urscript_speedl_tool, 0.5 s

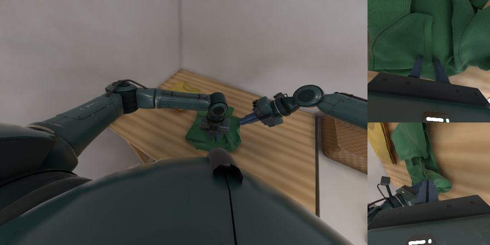R 251 409 318, -56 81 19, 76 59 -27, 3. L 137 497 291, 12 99 -4, 94 -13 -32, 29. Base. Head 14 53. Camera 1276, 0 79 61, 100 0 0

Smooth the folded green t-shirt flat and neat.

speedl(in_tool([0.000, 0.000, 0.000, 0.00, 0.00, 0.00]), a=5) # right
rq_move(241) # right
speedl(in_tool([0.000, -0.007, 0.001, 0.00, 0.00, 0.01]), a=5) # left
rq_move(209) # left
set_base([0.000, 0.000, 0.000])
set_head([0.00, 0.00])
